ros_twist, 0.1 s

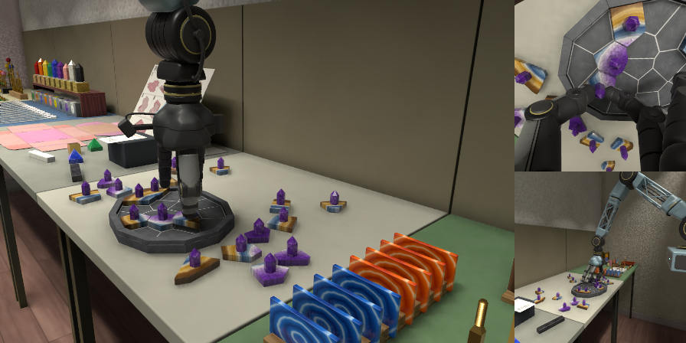R 638 -76 916, 2 4 -100, 44 90 5, 10, tips 0 -18 175, 30 107 171, 0 15 177, -30 95 176. Base. Camera 279 -646 1171, 65 70 -29, 74 -68 1

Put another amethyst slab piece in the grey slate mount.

twist: {linear: {x: 0.004, y: 0.000, z: -0.019}, angular: {x: 0.00, y: 0.00, z: 0.00}}
gripper: {position: 0.000}
thumb: {thumb_x: 0.000, thumb_y: 0.000, thumb_z: 0.000}
index: {index_x: 0.000, index_y: 0.000, index_z: 0.000}
middle: {middle_x: 0.000, middle_y: 0.000, middle_z: 0.000}
ring: {ring_x: 0.000, ring_y: 0.000, ring_z: 0.000}
cmd_vel: {linear: {x: 0.000, y: 0.000}, angular: {z: 0.00}}
